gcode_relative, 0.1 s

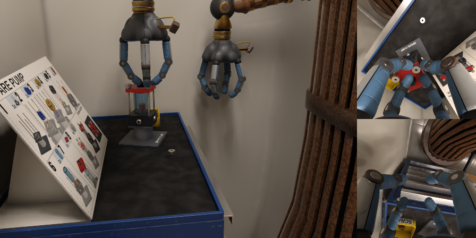R 200 -330 104, 0 0 -100, 54 84 0, 62, tips 0 -40 179, 41 0 179, -1 41 178, -40 0 179. L 462 -143 197, 0 0 -100, 4 100 0, 28, tips 0 24 179, 24 0 179, 0 -24 179, -23 0 178. Base. Camera 490 804 382, -11 -94 -31, -99 13 -2

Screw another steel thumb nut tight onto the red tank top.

T2 G91 G1 X0.0 Y0.0 Z0.0 A0.0 B-0.1 C11.6 S28.3
